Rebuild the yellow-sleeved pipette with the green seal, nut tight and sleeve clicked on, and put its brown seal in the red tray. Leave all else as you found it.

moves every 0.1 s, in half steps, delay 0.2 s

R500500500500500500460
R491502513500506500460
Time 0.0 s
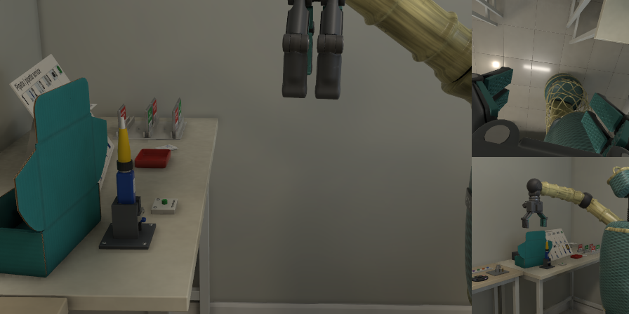C518 R521527395500600500515500599112e529485514

R474506536500514500460
R456508562500522500460
R444512582500528500471
R441514589500530500500
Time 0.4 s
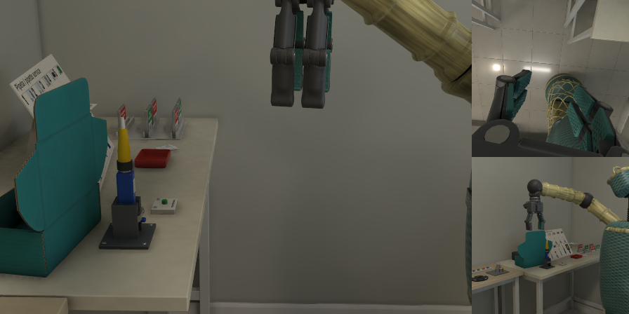C518 R517527400500600500522500598063e528485517

R438514589500532500500
R436514588502534501500
R438514589502532501500
R438514589500532500500
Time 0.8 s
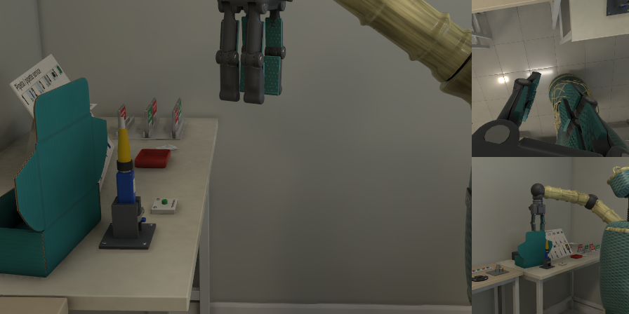C518 R504530419500600499544500590042e528487534

R438514589500532500500
R436514588500532500500
R438514586502532501500
R438514589502534501500
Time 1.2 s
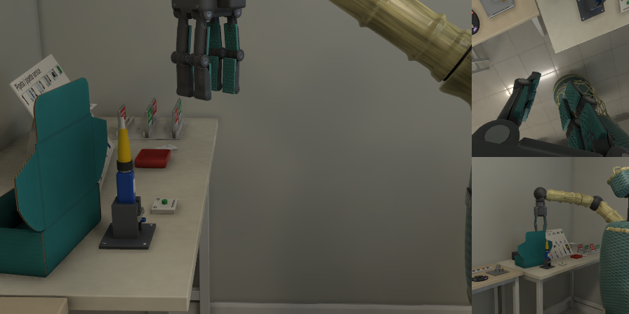C518 R490534438500600499564500576042e530490550

R438514589500534500500
R438514589500532500500
R438514589502532501500
R438514589502532501500
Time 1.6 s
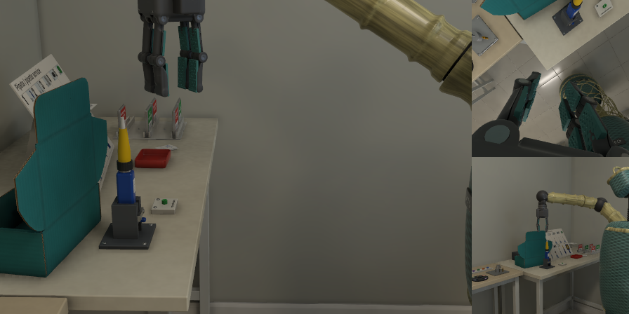C518 R477537458500600499581500558042e533492562

R439516588502532501500
R436514588500532500500
R438514586500532500500
R440524583502532501500
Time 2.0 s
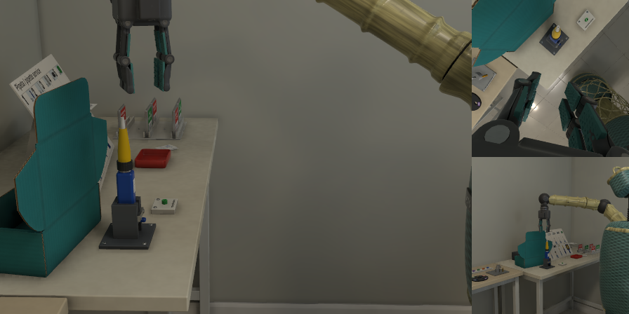C518 R463540477500600500593500537042e536495572

R444536579502532501500
R461546556502528501500
R481550528502520501500
R496538507502512501500
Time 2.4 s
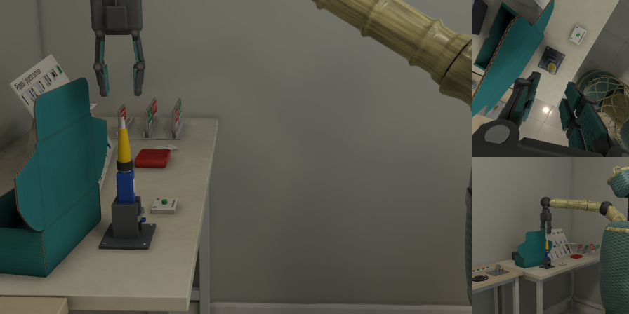C518 R450547495500600499599500513042e537499578

hold
R501500498
R500498500500500500500
hold
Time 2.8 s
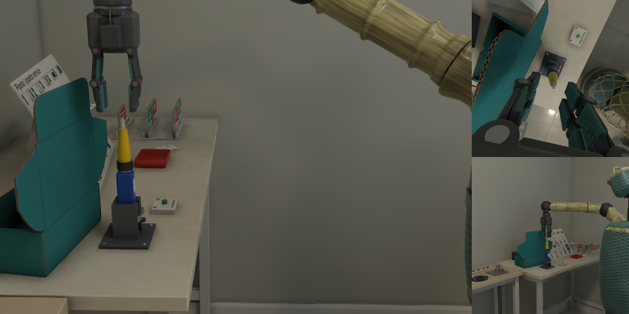C518 R449553497500600500600500506042e537502580

R503512500500504500500
R507528501500508500500
R509550502500514500500
R504570501500518500500
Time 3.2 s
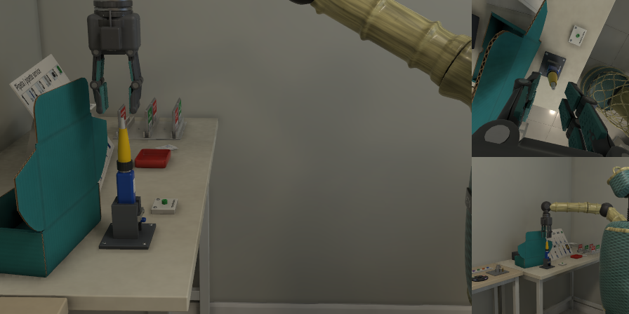C518 R450555497500600500600500504042e537502580

R502576501500520500500
R500568500500518500500
R500550500500514500500
R501532498500508500500
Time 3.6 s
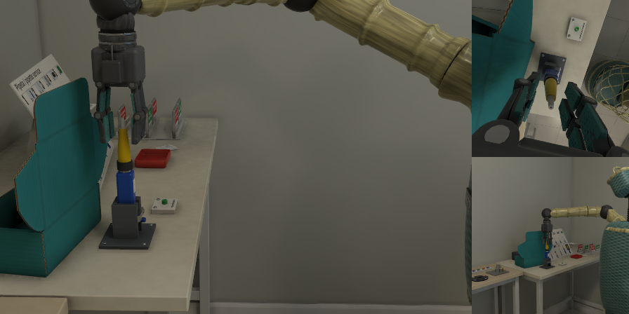C518 R450569498500600500600500490042e536506583

R501518498500504500500
hold
hold
R500498500500500500460
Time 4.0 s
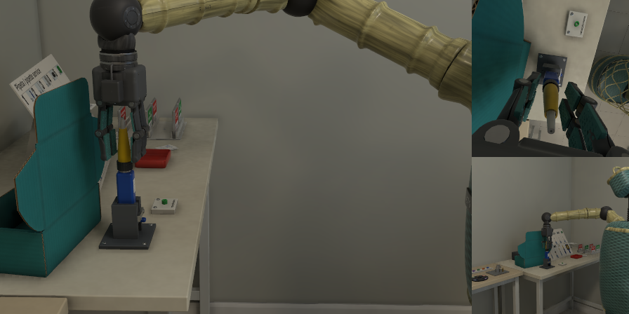C518 R450576498500600500599500485042e535509583

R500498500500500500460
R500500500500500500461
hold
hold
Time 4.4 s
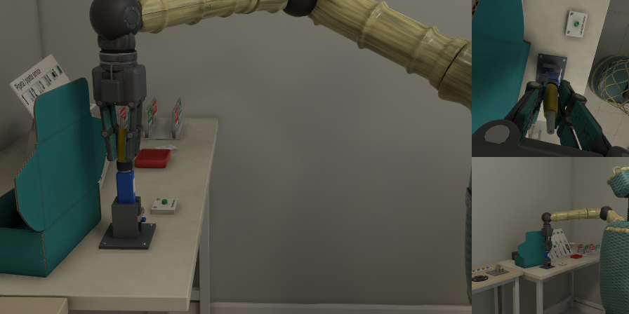C518 R450575498500600500599500485019e535509583

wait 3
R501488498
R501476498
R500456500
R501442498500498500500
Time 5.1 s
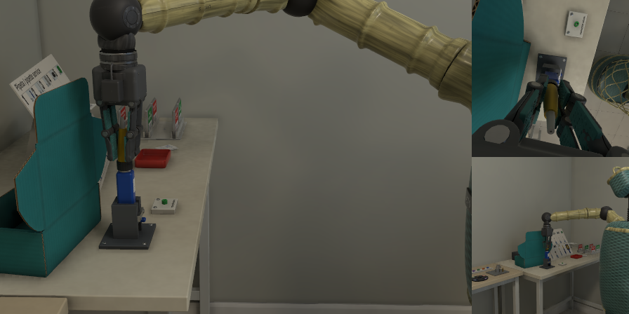C518 R450575498500600500599500485019e535509583

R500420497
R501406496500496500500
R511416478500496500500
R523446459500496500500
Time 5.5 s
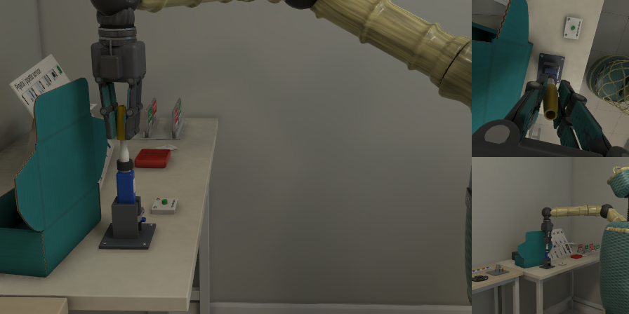C518 R450563498500600500599500486020e537504582

R530500441500496500500e490496481
R534546434500496500500
R533576438500496500500
R530584444500496500500
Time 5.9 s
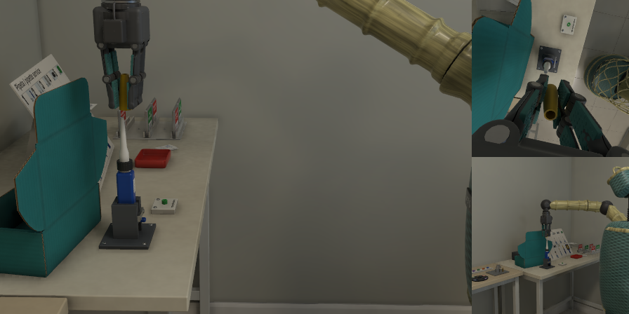C518 R455551490500600500599500489019e537499578

R525590453500496500500
R520594462498496499500
R516598469498496499500
R514600475500494500500
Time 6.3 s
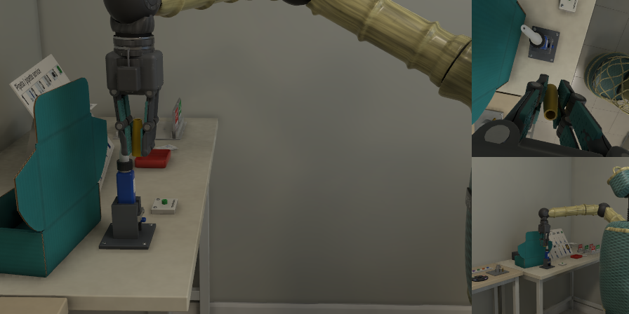C518 R461569478500600501600500492019e533503574

R510600482
R508600488499496502500
R505600494499496502500
R504590495500496500500
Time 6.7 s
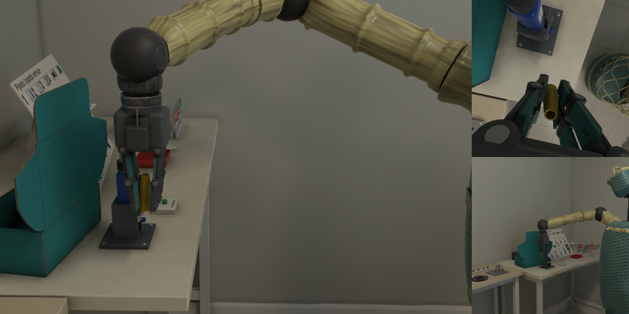C518 R464591472500600501600500495019e528512572

R501566498
R500542497500498500500
R500524500
R500516500
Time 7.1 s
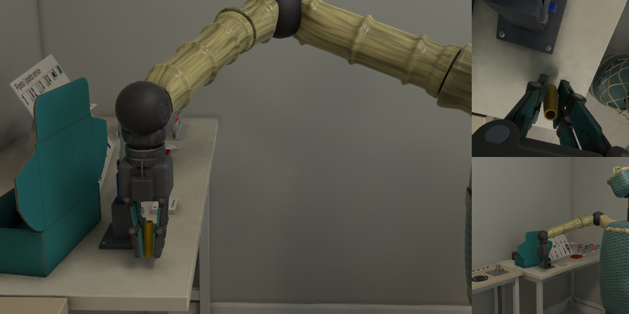C518 R465610471500600501600500498018e524520571

R500508500
hold
hold
R500500500500500500520
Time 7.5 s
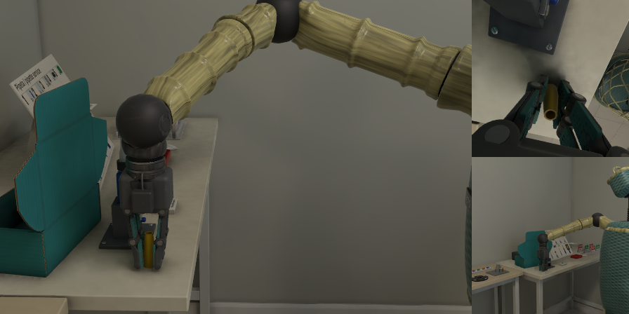C518 R465614471500600500600500498019e523522571

hold
hold
hold
R501484498500504500500
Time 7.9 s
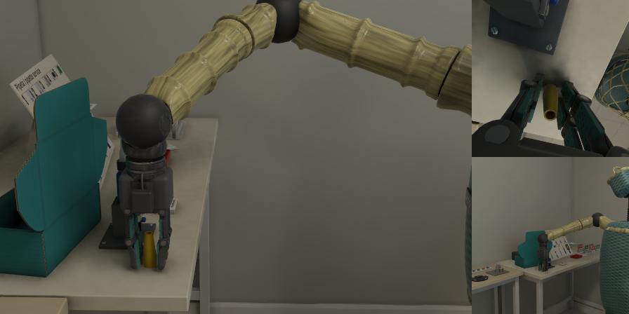C518 R465614471500600500600500498039e523522571

R501456498500512500500e509484508
R500426500500520500500e515468508
R500402500500524500500
R499390502500528500500
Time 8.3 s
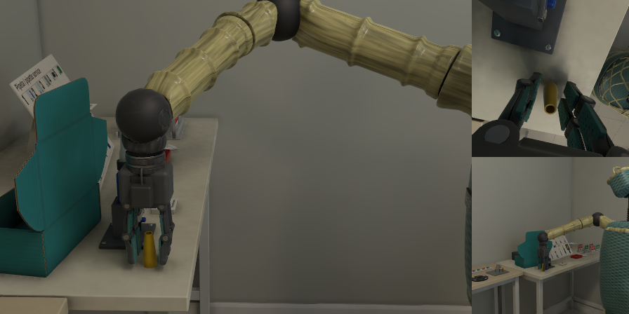C518 R465610471500600500600500494039e524521572

R498388506500530500500
R492390515500530500500
R487390521500528500500
R484394531500528500500
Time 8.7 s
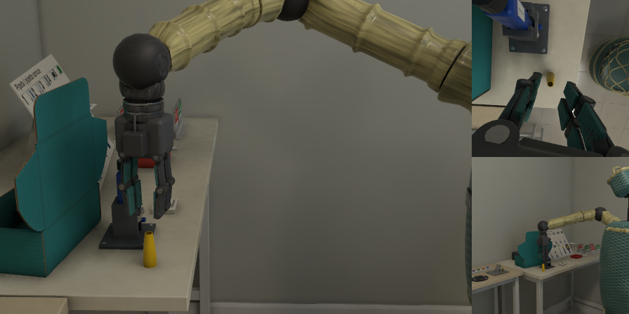C518 R464587472500600500597500474039e529509572

R477400541501530498500
R472410553501530498500
R466418563500528500500
R461442572500528500500
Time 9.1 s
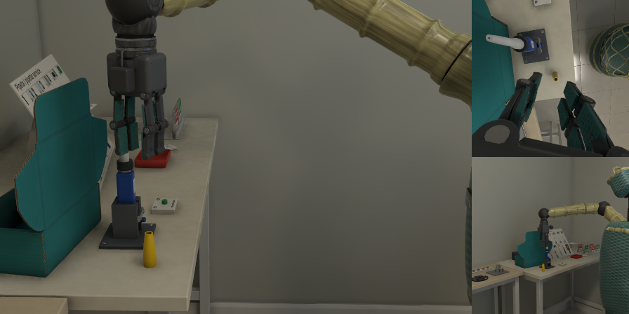C518 R461565479500600500589500454039e535499573

R457474577500530500500
R466524560500530500500
R482574530502530501500
R496602507503528500500
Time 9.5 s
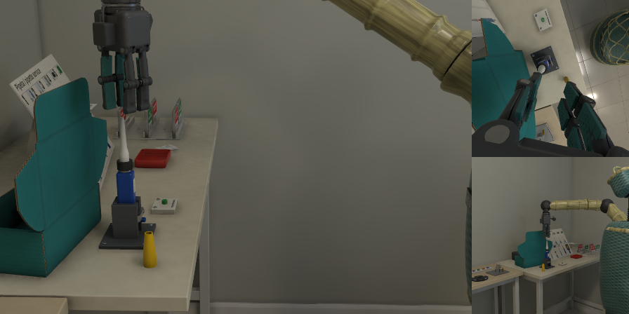C518 R453552494500600499576499436039e540495577

R500604500502526501500
R501588498500522500500
R502560501500514500500
R501532498
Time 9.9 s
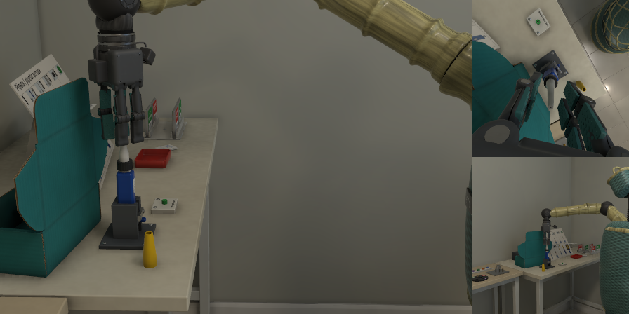C518 R450571497500600500561500421039e538500580

hold
hold
R500500500500500500461
R500500500
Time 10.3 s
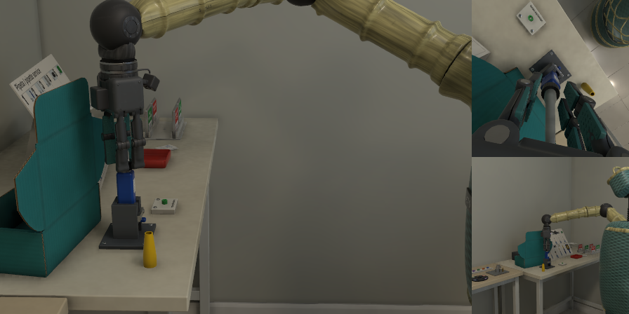C518 R450579498501600500556500417039e536503580

hold
hold
hold
hold
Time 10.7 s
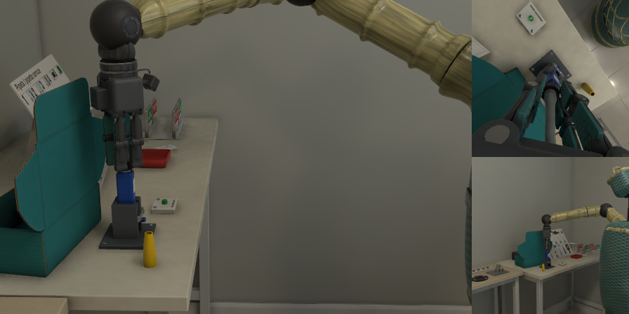C518 R450579498501600500556500417025e536503580

R501498498499478502500
R501498498499452502500
R498498499500424500500
R498498499500404500500
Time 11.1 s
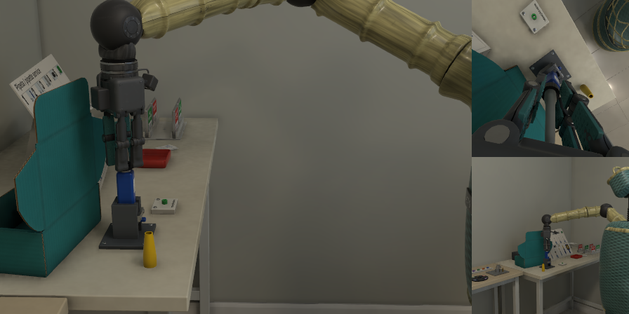C518 R451579498500600500565500424024e536504581

R500500500500396500500e491538516
R500500500500392500500
R500500500500392500500
R500500500500392500500
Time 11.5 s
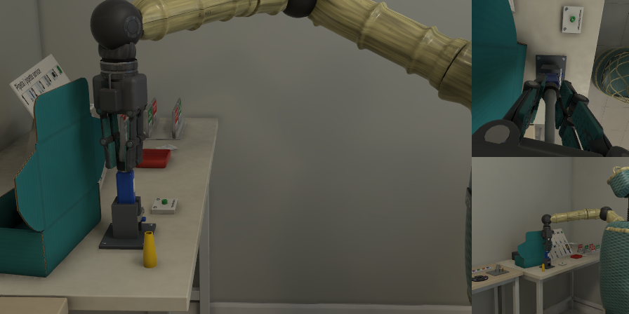C518 R450579498500600500599500484024e535510583

R500500500500392500500
R500500500500394500500
R500500500500396500500
R501500498502396501500
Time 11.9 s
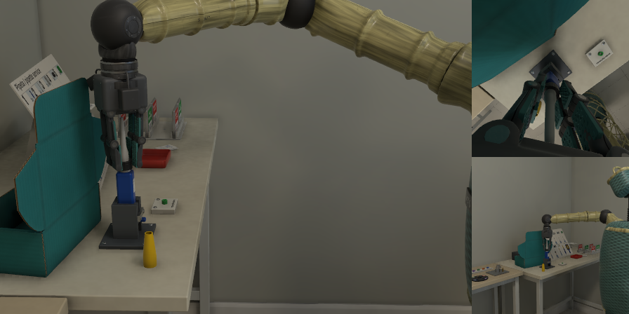C518 R450579498500600499580500561024e533516585

R501500498502396501500
R498500499502398501500
R500500500501398498500
R500500500500398500500e495524503
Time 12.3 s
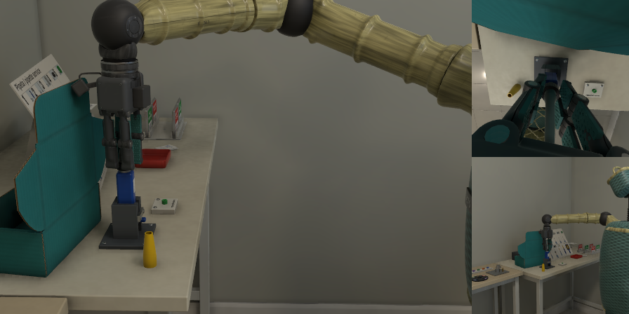C518 R451579497500600500515500599024e533520587

R500500500502412501500
R500500500502432501500
R498500499500460500500
R500500500500484500500
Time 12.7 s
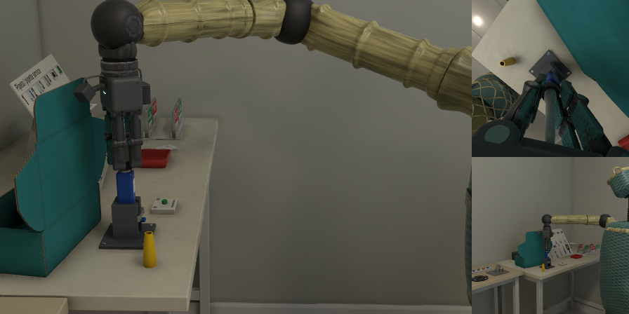C518 R451579498500600500449500586024e532525587

hold
hold
R500500500502500501514
hold
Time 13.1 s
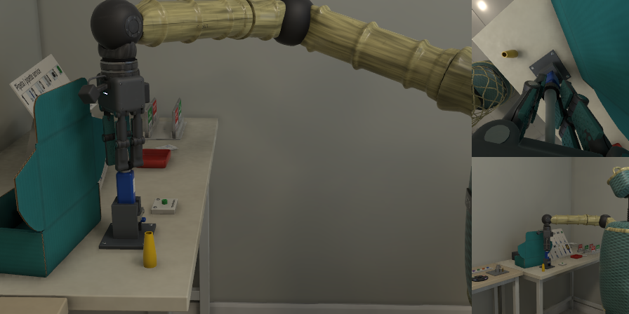C518 R451579498500600499438501579024e531526587

hold
hold
R500500497500502500500
R498500499500516500500
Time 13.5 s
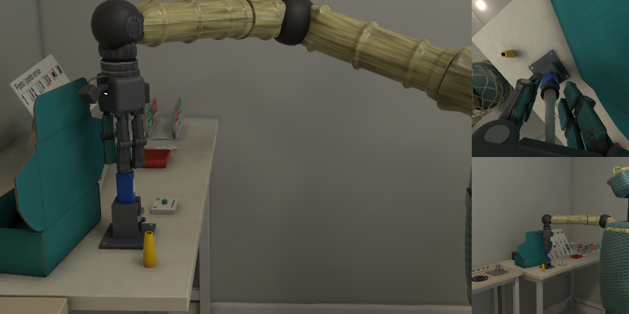C518 R450579498500600500438500579038e531526587

R500500500500538500500
R500498500500566500500
R501498498500588500500
R501498498500598500500e503486497
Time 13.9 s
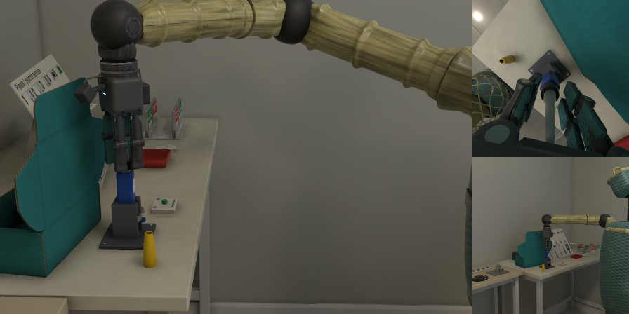C518 R450579498500600500455500589038e531525587

R501500498500602500500
R500500500500602500500
R500498500500602500500
R500498500500602500500
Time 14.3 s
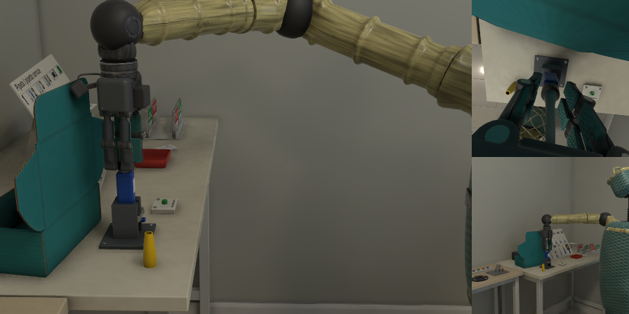C518 R450579498500600500527500596038e532521586

R501500498499602502500
R500500500500602503500
R500500500500604500500
R500498497500606500500e504480493
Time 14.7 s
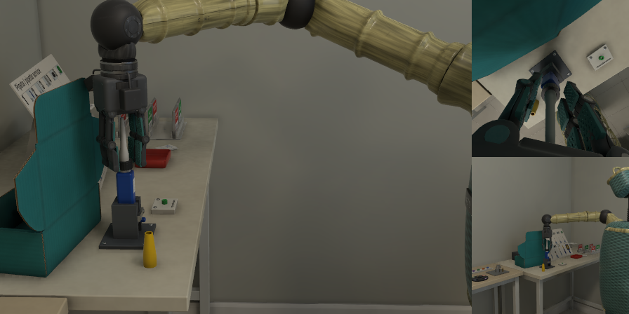C518 R450579498500600500586500552039e533516585

R500498500500608500500
R500500500500608500500
R500498500500606500500
R501498498499600502500
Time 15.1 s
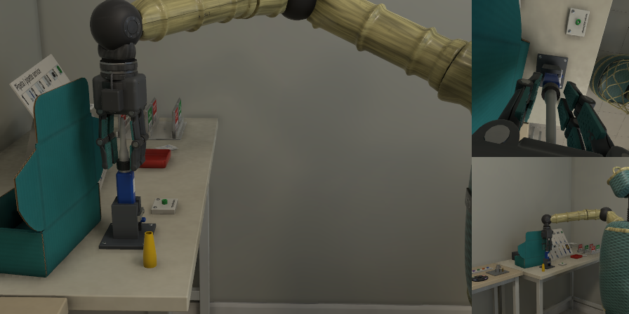C518 R450579498500600500597500474038e534511583

R501498498499578502500
R500500500500552500500
R500500500500526500500
hold
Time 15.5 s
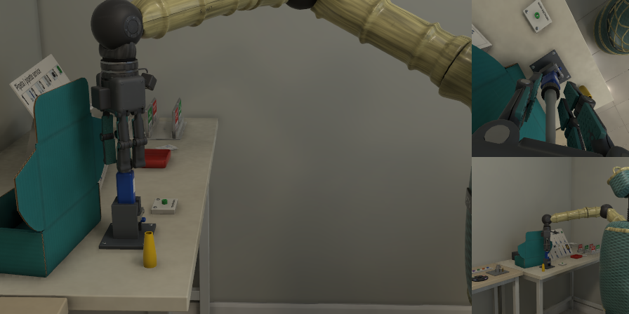C518 R450579498500600500561500421038e536505581

hold
R501498498500498500462
R500500497
hold
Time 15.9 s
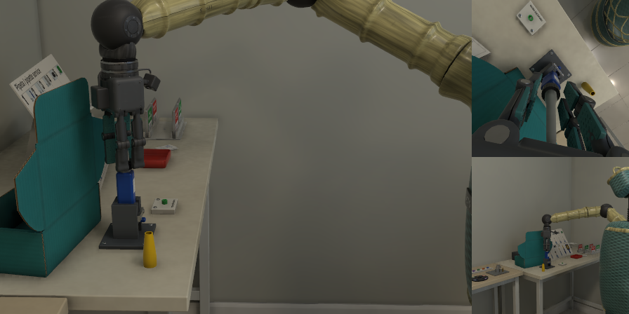C518 R450579498500600500555500417038e536504581

hold
hold
hold
R500500500500478500500
R500500500500452500500
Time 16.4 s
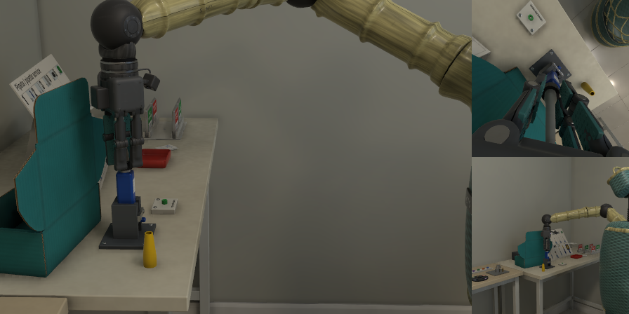C518 R450579498500600500556500417024e536504581

R500500500500424500500
R500500500500404500500
R500500500502396501500
R500500500502394501500
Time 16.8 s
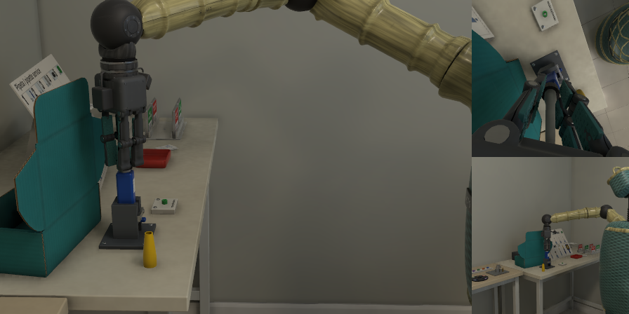C518 R450579498500600500580500440024e536507582

R500500500500394500500
R498500499500392500500
R498500499502394501500
R498500499502396501500
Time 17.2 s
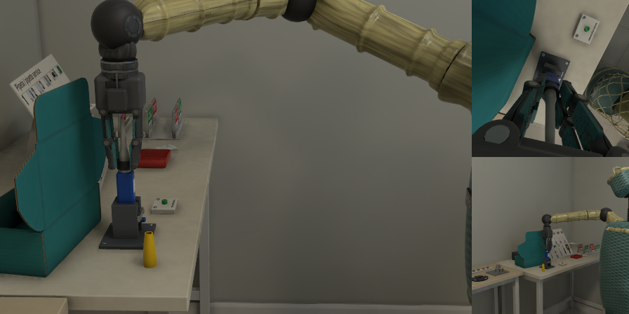C518 R451579498500600500599500514024e534513584

R500500500502398501500
R500500500500398500500e493528508
R500500500500398500500
R498500499502398501500
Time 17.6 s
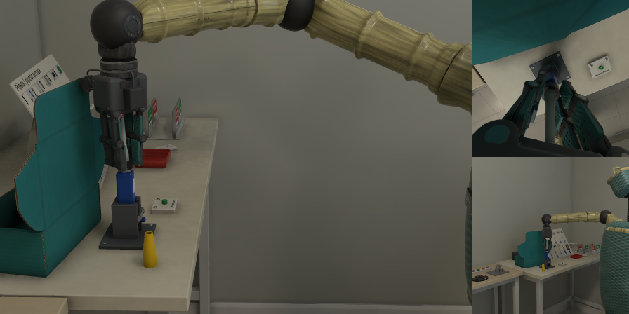C518 R451579498500600500560500580024e533518586

R498500499502398501500
R500500500500398500500
R500500500500410500500
R500500500500430500500
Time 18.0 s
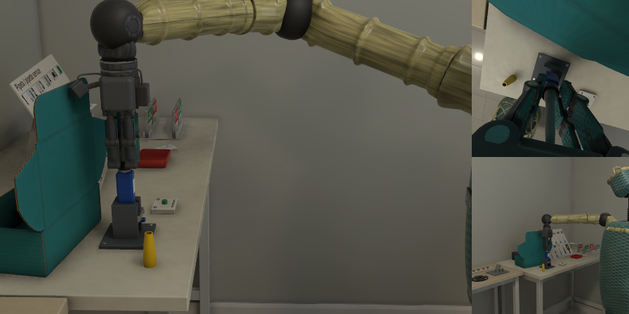C518 R450579497500600500488500599024e532523587

R500500500502456501500
R500500500502482501514
hold
hold
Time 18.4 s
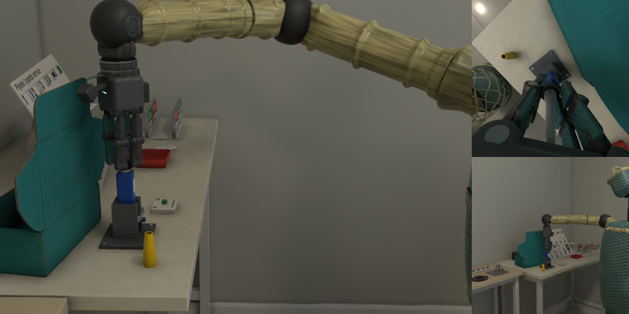C518 R450579498500600500440500580024e531525587

hold
hold
R501500498500514500500
R501500498500536500500e500502500
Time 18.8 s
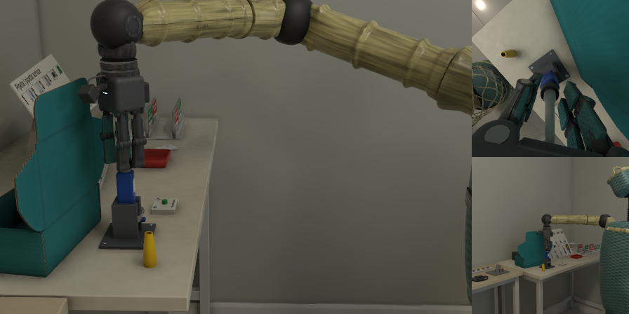C518 R450579498500600500438500579039e531525587

R498500499500562500500
R498500499500584500500
R500498500499598502500
R501498498499602502500
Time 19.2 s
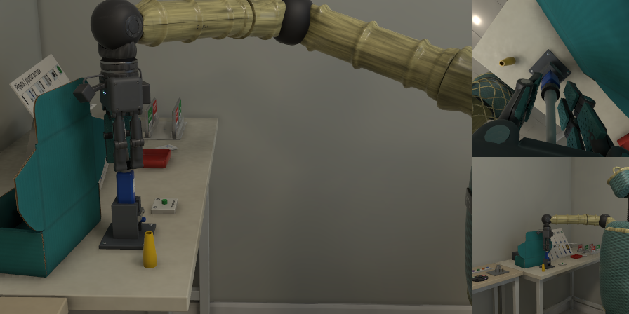C518 R450579498500600500461500592039e531525587

R503498500500602500500
R500500500500602500500
R498498499500602500500
R501498498500602500500
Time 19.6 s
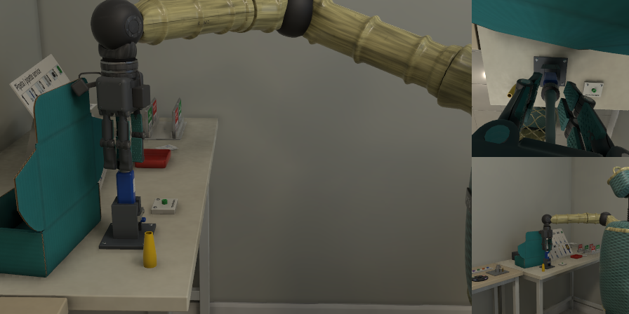C518 R451579498500600500534500594039e532520586

R501498498500602500500
R500500500499604502500e504482495
R500500500499608502500
R500500500500606500500
